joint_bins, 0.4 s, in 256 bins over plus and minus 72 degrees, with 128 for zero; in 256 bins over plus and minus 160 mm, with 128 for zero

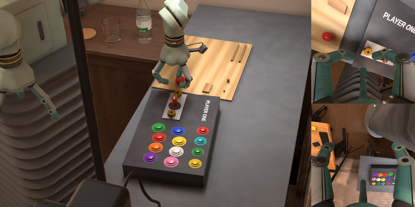R joints 103 42 -72 138 -107 125 146, 305 -168 274, 0 0 -100, 0 100 0, 142, tips 0 -82 147, 71 41 147, -71 41 147. L joints 101 71 -110 128 -122 96 18, 367 342 107, 0 0 -100, 99 -16 0, 45, tips 0 31 133, 26 -15 132, -26 -15 132. Torso joints 409. Base. Camera 1208 -625 1022, -55 57 -61, 74 67 -5

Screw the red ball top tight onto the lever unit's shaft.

128 128 128 128 128 128 128 255 128 128 128 128 128 128 128 128 128 124 144 128 129 124 128 143 81 128 128 128 128 128 128 128 128 128 128 128 128 128
